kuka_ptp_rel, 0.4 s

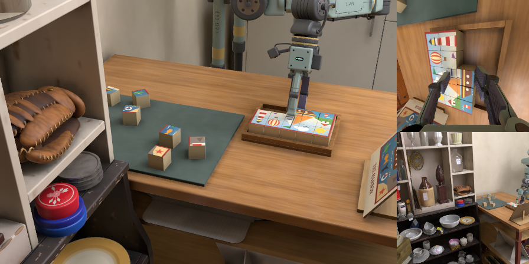R joints -99 93 77 126 90 80 63, 622 225 57, 36 0 -93, -93 1 -36, 54. Torso joints 579. Base. Camera 1742 383 657, -80 -30 -52, -34 94 -1

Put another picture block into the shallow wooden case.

PTP_REL {A1 0.76, A2 0.86, A3 -0.54, A4 -1.01, A5 -1.43, A6 1.05, A7 0.17}
